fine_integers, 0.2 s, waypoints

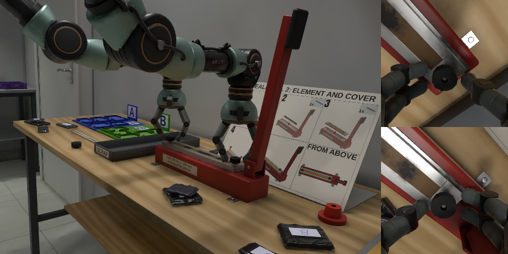R 618 -141 89, 0 0 -100, 71 -70 0, 36, tips 0 -27 145, 12 26 146, -12 27 146. L 617 137 90, 0 0 -100, -71 70 0, 36, tips 0 27 145, 12 -26 146, -12 -27 146. Base. Camera -3 -688 324, 64 75 -19, 77 -64 4
61840,-14059,8901,28967,12159,-23,3631,0,-2694,14547,1151,2629,14645,-1152,2664,14647,61743,13707,8955,12155,-28944,26,3599,0,2686,14504,1152,-2592,14626,-1151,-2655,14609,0,0,0

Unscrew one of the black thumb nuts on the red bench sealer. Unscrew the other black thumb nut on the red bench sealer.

61823,-14061,8900,31064,4702,-14,3620,0,-2685,14559,1152,2628,14650,-1151,2638,14645,61722,13705,8905,4628,-31035,15,3639,0,2679,14497,1152,-2629,14643,-1152,-2681,14623,3,11,0
